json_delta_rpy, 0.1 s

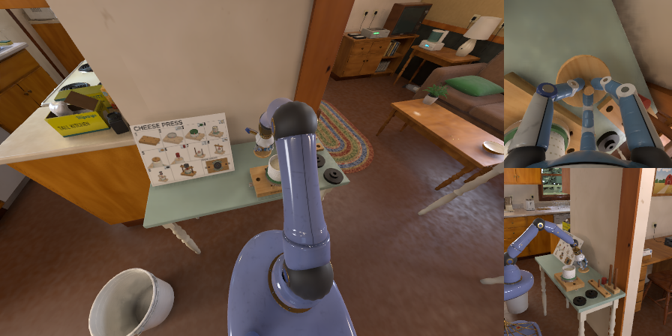R 661 -24 84, 36 -2 -93, 42 -89 18, 12, tips 0 -14 146, 12 7 146, -12 7 146. Base. Camera 16 139 716, 63 -10 -77, -16 -99 0

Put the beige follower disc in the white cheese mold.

{"arm": {"position": {"x": -9.4, "y": -2.8, "z": 22.0}, "rotation": {"roll": 0.0, "pitch": 0.3, "yaw": -0.5}, "grip": 0.10, "thumb": {"thumb_x": 0.0, "thumb_y": 2.5, "thumb_z": -2.0}, "index": {"index_x": -2.5, "index_y": -1.5, "index_z": -3.0}, "middle": {"middle_x": 2.5, "middle_y": -2.0, "middle_z": -3.5}}}
